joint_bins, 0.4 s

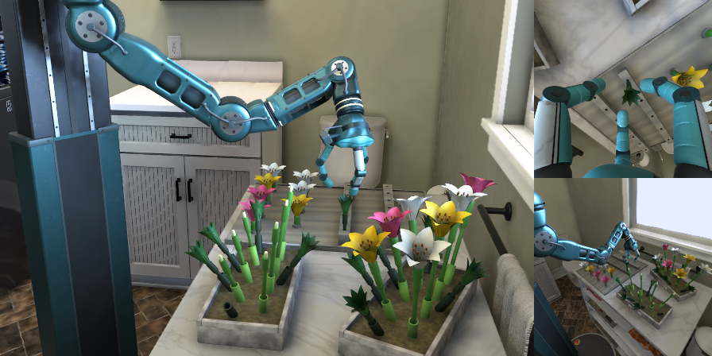R joints -51 47 71 -40 -106 -119, 464 364 162, -4 -3 -100, -89 46 2, 56, tips 0 -36 152, 31 18 152, -31 18 152. Torso joints 673. Base. Camera 1206 -621 585, -67 67 -32, 71 71 0

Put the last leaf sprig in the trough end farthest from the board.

116 125 124 125 131 146 96 128 128 128 128 128 128 128 128 128 128 128 128 128
